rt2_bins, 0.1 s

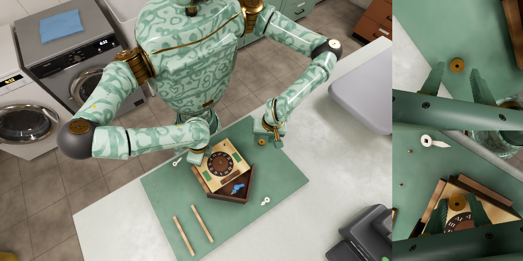R 371 -176 88, 0 0 -100, -66 75 0, 36. L 430 86 62, 0 -1 -100, -64 -77 0, 45. Base. Camera 616 -284 808, -43 19 -88, 52 85 -7

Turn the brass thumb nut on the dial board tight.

0 128 128 128 128 128 128 171 128 128 128 128 128 128 151 128 128 128
